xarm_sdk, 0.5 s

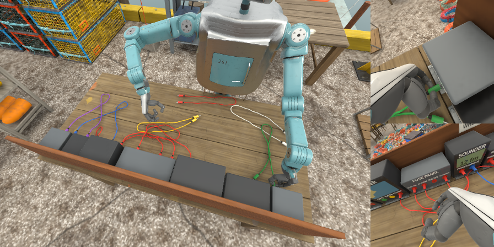R 454 -283 982, -1 82 -57, 74 -38 -56, 15, tips 18 26 107, 17 68 108, 7 43 74. L 616 298 857, 31 -52 -79, 4 -83 56, 1, tips 18 -35 105, 19 -57 108, 6 -45 63. Base. Camera 863 -28 1672, -49 -16 -86, -26 96 -3
right.set_servo_cartesian([453.9, -282.7, 981.9, -135.5, -37.3, 32.1])
right.set_gripper_position(130)
right.move_thumb(17.5, 25.9, 106.7)
right.move_index(17.1, 67.8, 107.8)
right.move_middle(6.6, 43.3, 74.5)
left.set_servo_cartesian([615.8, 298.0, 857.4, 144.8, -13.6, 11.9])
left.set_gripper_position(9)
left.move_thumb(17.6, -35.1, 105.5)
left.move_index(18.8, -56.9, 107.8)
left.move_middle(6.5, -45.2, 62.9)
base.move(0.0, 0.0, 0.0)

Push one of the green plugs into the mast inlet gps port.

right.set_servo_cartesian([454.0, -282.6, 981.8, -135.5, -37.3, 32.1])
right.set_gripper_position(134)
right.move_thumb(17.6, 25.8, 106.7)
right.move_index(16.6, 68.6, 107.8)
right.move_middle(6.6, 43.4, 73.7)
left.set_servo_cartesian([626.1, 295.7, 858.7, 144.4, -15.4, 13.0])
left.set_gripper_position(5)
left.move_thumb(20.5, -47.8, 98.5)
left.move_index(21.4, -42.9, 98.8)
left.move_middle(6.5, -45.2, 62.4)
base.move(0.0, -0.2, 0.0)
